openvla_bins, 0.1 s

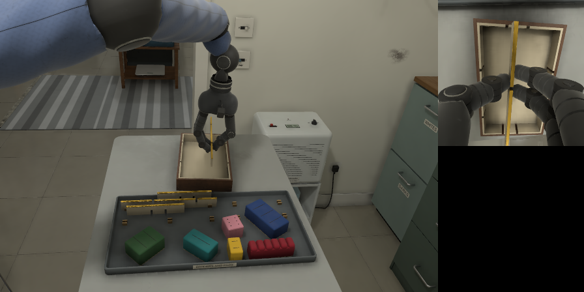R -21 -7 1077, -13 85 52, -99 -10 -10, 0, tips 0 -10 176, 15 11 177, -15 11 178. Base. Camera 677, 6 -85 -53

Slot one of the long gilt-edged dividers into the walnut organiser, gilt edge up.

129 134 132 128 128 128 0 128 128 128 128 128 128 128 128 128 128 128 128
